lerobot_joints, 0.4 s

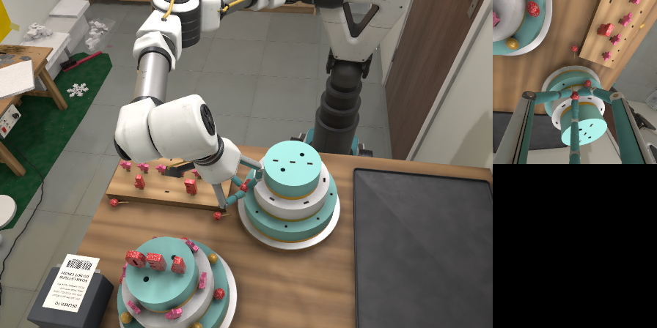R joints 107 31 -99 52 -65 107 27, 627 -180 986, -32 16 -94, -94 4 33, 13, tips 0 -13 198, 11 6 198, -12 7 199. Torso joints 271. Base. Camera 1039 -28 1638, -58 -20 -79, -27 96 -4
{"j1.pos": 107.2, "j2.pos": 31.0, "j3.pos": -99.4, "j4.pos": 51.8, "j5.pos": -65.0, "j6.pos": 106.8, "j7.pos": 27.0, "grip.pos": 8, "thumb_x.pos": 0.0, "thumb_y.pos": -13.0, "thumb_z.pos": 197.9, "index_x.pos": 11.1, "index_y.pos": 6.0, "index_z.pos": 198.4, "middle_x.pos": -11.6, "middle_y.pos": 6.6, "middle_z.pos": 198.5, "t1.pos": 270.9, "forward.pos": 0.0, "left.pos": 0.0, "turn_left.pos": 0.0}

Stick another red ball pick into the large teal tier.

{"j1.pos": 104.4, "j2.pos": 12.3, "j3.pos": -100.5, "j4.pos": 31.7, "j5.pos": -66.2, "j6.pos": 109.8, "j7.pos": 13.7, "grip.pos": 0, "thumb_x.pos": 0.0, "thumb_y.pos": -7.2, "thumb_z.pos": 195.8, "index_x.pos": 1.5, "index_y.pos": 1.2, "index_z.pos": 194.7, "middle_x.pos": -1.4, "middle_y.pos": 1.0, "middle_z.pos": 194.7, "t1.pos": 270.9, "forward.pos": 0.0, "left.pos": -0.1, "turn_left.pos": 0.0}
